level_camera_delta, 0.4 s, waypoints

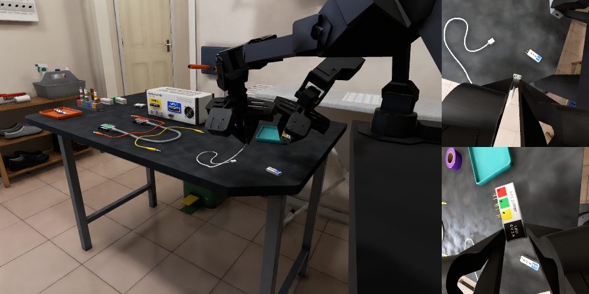R 189 263 725, -20 87 44, 90 34 -28, 27. L 64 229 607, 21 92 32, 88 -4 -46, 9. Camera 339, 1 38 93, 100 -2 0

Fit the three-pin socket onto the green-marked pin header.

R487496482534438492490 L508486502502489498491
